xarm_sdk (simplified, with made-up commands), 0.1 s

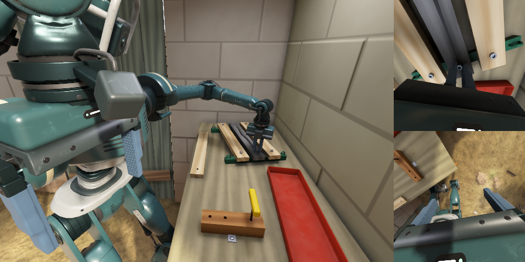R 320 -252 1161, 0 0 -100, 0 -100 0, 110. L 436 453 882, -1 1 -100, 100 -4 -1, 12. Base. Camera 496 -360 1322, -38 83 -41, 91 42 0
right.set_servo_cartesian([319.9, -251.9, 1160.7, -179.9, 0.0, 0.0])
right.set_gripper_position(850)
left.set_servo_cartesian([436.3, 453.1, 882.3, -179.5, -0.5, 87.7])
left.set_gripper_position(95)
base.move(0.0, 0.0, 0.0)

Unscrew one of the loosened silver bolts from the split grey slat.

right.set_servo_cartesian([320.0, -251.9, 1160.6, -179.9, 0.0, 0.0])
left.set_servo_cartesian([436.8, 452.2, 882.3, -180.0, -0.7, 117.3])
left.set_gripper_position(0)
base.move(-0.2, 0.0, 0.0)
